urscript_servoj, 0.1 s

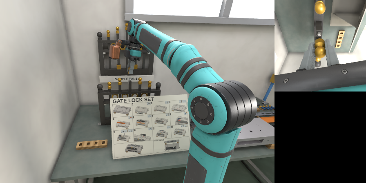R joints 5 -1 80 10 101 -88, 623 -11 364, 1 17 -98, -100 8 1, 21. Base. Camera -70 323 615, 78 -44 -44, -47 -88 3
servoj([0.0881, -0.0248, 1.3992, 0.1776, 1.7677, -1.5400])
rq_move(206)
set_base([0.000, 0.000, 0.0000])

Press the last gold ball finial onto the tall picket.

servoj([0.0865, -0.0285, 1.4186, 0.1769, 1.7519, -1.5413])
rq_move(254)
